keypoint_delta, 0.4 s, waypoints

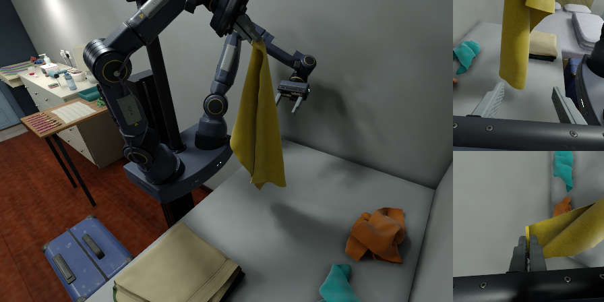R 59 129 641, 60 61 -51, -47 79 40, 3. L 185 425 845, -50 47 -73, -83 0 56, 70. Base. Camera 1600, -4 58 81, 100 8 0

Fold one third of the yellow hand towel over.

R500500500502496498498503502 B500500500
